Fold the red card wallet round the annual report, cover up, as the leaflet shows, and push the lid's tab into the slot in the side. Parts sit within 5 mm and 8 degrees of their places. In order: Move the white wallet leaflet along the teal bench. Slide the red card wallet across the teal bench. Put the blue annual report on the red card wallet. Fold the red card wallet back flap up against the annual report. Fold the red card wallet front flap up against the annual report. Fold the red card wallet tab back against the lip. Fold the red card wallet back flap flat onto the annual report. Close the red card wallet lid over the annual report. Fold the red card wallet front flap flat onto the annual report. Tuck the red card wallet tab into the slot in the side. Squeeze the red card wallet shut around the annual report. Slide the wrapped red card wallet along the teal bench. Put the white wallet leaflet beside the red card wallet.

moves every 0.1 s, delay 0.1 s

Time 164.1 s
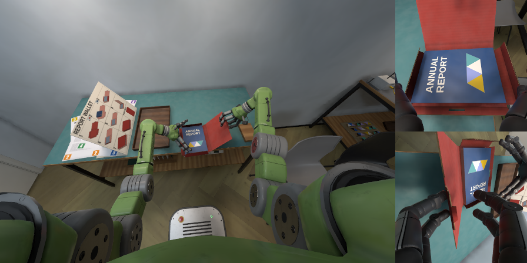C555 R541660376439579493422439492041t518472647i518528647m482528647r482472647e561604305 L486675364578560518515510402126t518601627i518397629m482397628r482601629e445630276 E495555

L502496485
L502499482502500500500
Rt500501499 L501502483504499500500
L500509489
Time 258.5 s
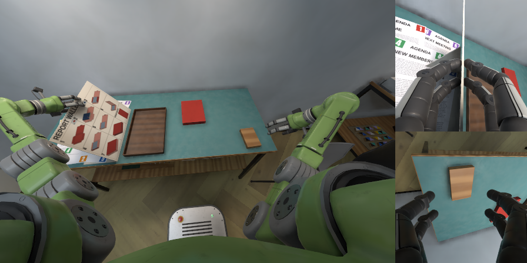C555 R601638350466591523406470481084t518450647i518550647m482550647r482450647e574601279 L341623382525558578586450510001t518510647i518493647m482493647r482510647e387589287 E495555

L501497499t500472482i500537472m500536473r500460472
L501495499t500474483i500536473m500535474r500462473
L501492499t500475484r500463474
L501489499
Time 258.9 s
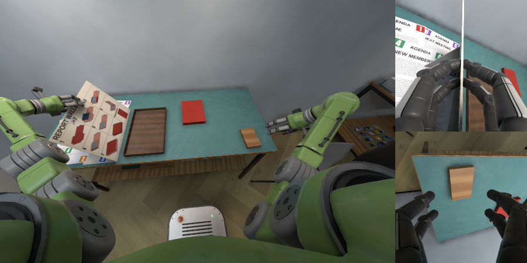C555 R601638350466591523406470481084t518450647i518550647m482550647r482450647e574601279 L341622382525558578586450510000t518507645i518495645m482494645r482507646e387589287 E495555

L502488498
L502487498
L501487498
L501487499
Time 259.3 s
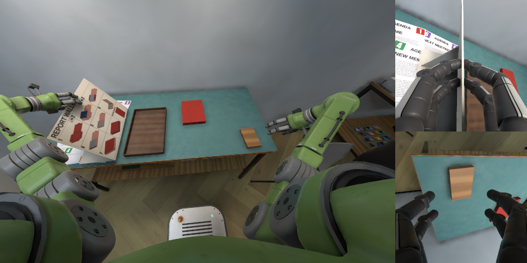C555 R601638350466591523406470481084t518450647i518550647m482550647r482450647e574601279 L341619382524558578586451510000t518507645i518495645m482494645r482507646e388588287 E495555

L501491499
hold
L502498498
hold
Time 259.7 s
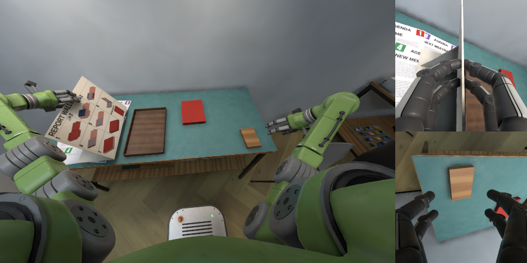C555 R601638350466591523406470481084t518450647i518550647m482550647r482450647e574601279 L341616382524558578586451510000t518507646i518495645m482494645r482506646e387586287 E495555

hold
hold
hold
L502497498
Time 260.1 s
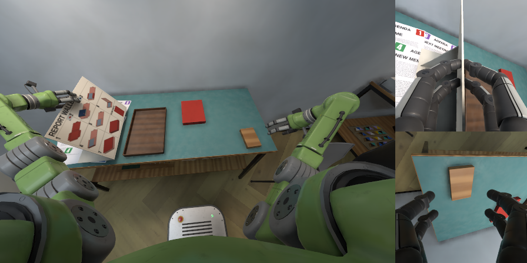C555 R601638350466591523406470481084t518450647i518550647m482550647r482450647e574601279 L341616382524558578586451510000t518507646i518495645m482494645r482506646e387586287 E495555

hold
L502497498
hold
hold
hold
